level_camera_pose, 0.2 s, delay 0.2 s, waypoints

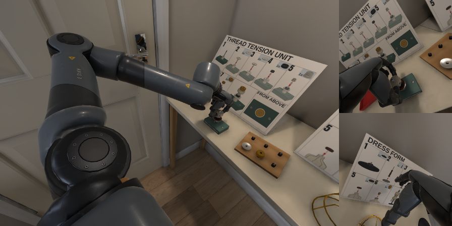R 513 244 155, 0 100 0, 98 0 22, 96, tips 17 -13 122, 29 106 123, 6 107 125, -18 107 121. L 199 407 442, 0 100 -2, -78 -1 -63, 13, tips 17 -25 107, 26 -66 109, 6 -44 68, -13 -40 61. Camera 471, 0 67 74, 100 0 0
R628561289500600500598500522096t500500500i500500500m500500500r500500500 L550602360500600498422499437013t500500500i500500500m500500500r500500500

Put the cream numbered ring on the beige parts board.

R628561289500600500597500523096 L550599360500600499422499437000t501496499i500507498m500500496r500499497
